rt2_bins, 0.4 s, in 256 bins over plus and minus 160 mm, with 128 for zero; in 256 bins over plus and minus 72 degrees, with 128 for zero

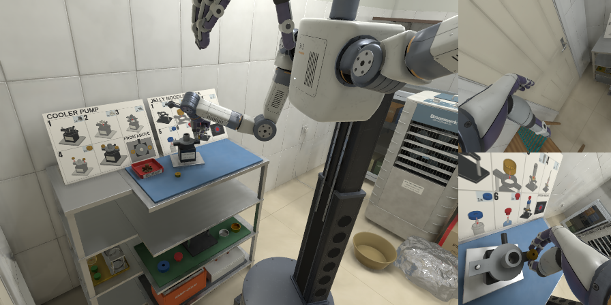R 409 -398 139, 0 0 -100, -53 -85 0, 17, tips 12 31 124, 24 64 125, 6 62 124, -9 40 58, -21 40 53. L 442 402 646, 0 0 -100, -100 0 0, 96, tips 15 12 123, 21 -106 124, 4 -106 125, -13 -107 122, -28 -104 102. Camera 549 763 676, -22 -86 -47, -97 22 6

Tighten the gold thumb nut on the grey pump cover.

0 127 128 127 128 128 188 191 124 114 131 129 136 130 128 134 130 128 128 129 128 128 129 128 128 128 128 128 128 0 128 128 128 128 128 128 128 128 128 128 128 128 128 128 128
